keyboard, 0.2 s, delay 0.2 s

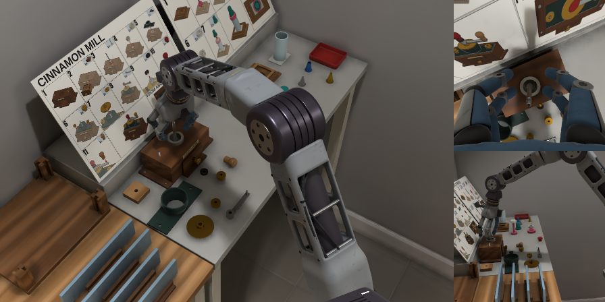R -138 1085 1036, -17 96 23, 82 1 57, 51, tips 18 -34 147, 18 34 147, -18 31 147, -18 -31 147. Camera 1194, 0 75 66, 100 -1 0

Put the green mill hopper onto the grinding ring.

> z15 thumb 0 -7 0 index 0 7 0 middle 0 7 0 ring 0 -7 0
